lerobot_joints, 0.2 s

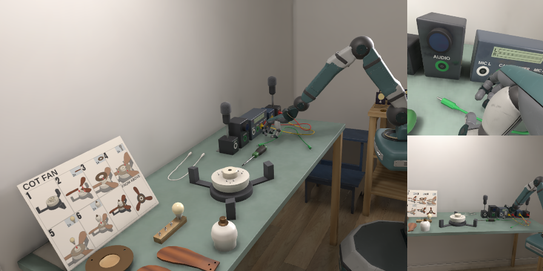R joints 7 25 117 -8 44, 643 -38 31, 32 38 -87, 76 -65 0, 15, tips 17 26 106, 17 68 108, 6 44 74. Torso joints 484. Base. Camera 463 1680 746, 27 -89 -37, -96 -25 -10
{"j1.pos": 7.1, "j2.pos": 24.7, "j3.pos": 117.0, "j4.pos": -7.7, "j5.pos": 43.8, "grip.pos": 16, "thumb_x.pos": 17.2, "thumb_y.pos": 25.7, "thumb_z.pos": 106.1, "index_x.pos": 17.3, "index_y.pos": 67.9, "index_z.pos": 107.5, "middle_x.pos": 6.1, "middle_y.pos": 43.5, "middle_z.pos": 74.0, "t1.pos": 484.1, "forward.pos": 0.0, "left.pos": 0.0, "turn_left.pos": 0.0}

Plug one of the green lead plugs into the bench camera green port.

{"j1.pos": 5.8, "j2.pos": 26.8, "j3.pos": 114.5, "j4.pos": -7.5, "j5.pos": 43.7, "grip.pos": 16, "thumb_x.pos": 16.9, "thumb_y.pos": 25.3, "thumb_z.pos": 106.3, "index_x.pos": 17.2, "index_y.pos": 67.7, "index_z.pos": 107.5, "middle_x.pos": 6.1, "middle_y.pos": 43.6, "middle_z.pos": 74.1, "t1.pos": 484.0, "forward.pos": -0.1, "left.pos": 0.0, "turn_left.pos": 0.0}
